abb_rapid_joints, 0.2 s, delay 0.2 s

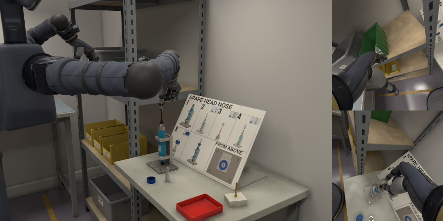R joints 97 79 -92 116 102 -56 6, 471 -276 259, -11 18 -98, 85 53 0, 0, tips 14 35 124, 16 57 126, 6 44 69, -10 40 61, -21 40 56. L joints 114 45 -74 135 88 -101 89, 385 126 389, 0 0 -100, -100 0 0, 96, tips 15 12 123, 21 -106 124, 4 -106 125, -13 -107 122, -28 -104 102. Torso joints 675. Base. Camera -326 -1102 532, 68 69 -25, 71 -71 -1
T_ROB_R: MoveAbsJ [97.0,79.3,-91.9,115.6,101.5,-55.9,6.5], vmax, fine, tool0;
T_ROB_R: g_MoveTo 0.1;
T_ROB_R: Set_thumb [14.3,35.1,124.1];
T_ROB_R: Set_index [16.0,56.8,125.8];
T_ROB_R: Set_middle [6.4,43.7,69.4];
T_ROB_R: Set_ring [-9.8,40.2,61.4];
T_ROB_R: Set_little [-21.1,39.6,55.6];
T_ROB_L: MoveAbsJ [114.1,45.0,-74.5,135.0,88.0,-100.9,88.6], vmax, fine, tool0;
T_ROB_L: g_MoveTo 96.0;
T_ROB_L: Set_thumb [15.1,12.0,123.1];
T_ROB_L: Set_index [21.1,-105.7,124.2];
T_ROB_L: Set_middle [4.0,-106.2,125.3];
T_ROB_L: Set_ring [-12.5,-106.9,121.5];
T_ROB_L: Set_little [-28.1,-104.4,102.2];
Set_torso [675.0];
Set_base [0.0,0.0,0.0];

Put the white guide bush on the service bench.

T_ROB_R: MoveAbsJ [96.2,85.5,-89.7,111.3,108.1,-60.0,-5.0], vmax, fine, tool0;
T_ROB_R: g_MoveTo 0.0;
T_ROB_R: Set_thumb [14.9,40.6,122.7];
T_ROB_R: Set_index [16.8,51.3,124.1];
T_ROB_R: Set_middle [6.4,43.6,68.8];
T_ROB_R: Set_ring [-9.8,40.7,60.7];
T_ROB_R: Set_little [-20.6,39.3,55.7];
T_ROB_L: MoveAbsJ [114.1,44.9,-74.5,134.9,88.0,-100.9,88.6], vmax, fine, tool0;
Set_base [0.0,0.1,0.0];
